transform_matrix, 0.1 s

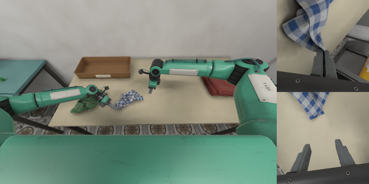R 543 -90 930, 1 6 -100, 99 -16 0, 50. L 419 171 850, -33 -70 -63, -33 -54 77, 2. Base. Head 0 55. Camera 128 2 1485, 57 0 -82, 0 -100 0
right matrix: 0.159 0.987 0.010 0.543 0.985 -0.159 0.065 -0.090 0.066 0.000 -0.998 0.930; gripper: 0.050
left matrix: 0.886 -0.332 -0.325 0.419 -0.461 -0.543 -0.702 0.171 0.056 0.771 -0.634 0.850; gripper: 0.002
base: 0.000 0.000 0.000
head: 0.001 0.958

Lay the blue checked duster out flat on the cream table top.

right matrix: 0.132 0.991 0.015 0.539 0.978 -0.133 0.160 -0.100 0.161 -0.006 -0.987 0.937
left matrix: 0.860 -0.428 -0.279 0.430 -0.497 -0.574 -0.651 0.168 0.118 0.698 -0.706 0.879; gripper: 0.005
